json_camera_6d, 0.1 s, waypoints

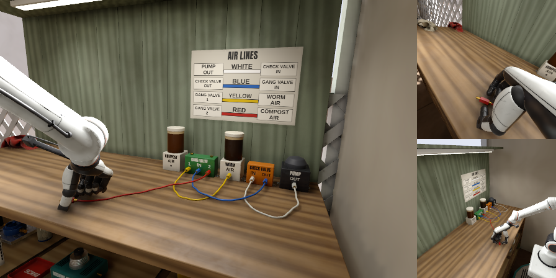R -413 192 668, -39 90 18, -11 -24 97, 18, tips 24 39 155, 24 94 157, 9 62 105, -14 57 93, -30 55 84. Base. Camera 329, 4 -98 -19
{"arm": {"position": [-0.413, 0.192, 0.668], "rotation": [-0.915, -0.355, -0.193, -0.111, -0.237, 0.965], "gripper": 0.018, "thumb": [0.024, 0.039, 0.155], "index": [0.024, 0.094, 0.157], "middle": [0.009, 0.062, 0.105], "ring": [-0.014, 0.057, 0.093], "little": [-0.030, 0.055, 0.084]}, "base": [0.000, 0.000, 0.000]}

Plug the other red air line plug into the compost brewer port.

{"arm": {"position": [-0.412, 0.191, 0.669], "rotation": [-0.914, -0.353, -0.202, -0.120, -0.239, 0.964], "gripper": 0.011, "thumb": [0.024, 0.044, 0.155], "index": [0.024, 0.089, 0.157], "middle": [0.009, 0.062, 0.105], "ring": [-0.014, 0.057, 0.093], "little": [-0.030, 0.056, 0.084]}, "base": [0.000, 0.000, 0.000]}
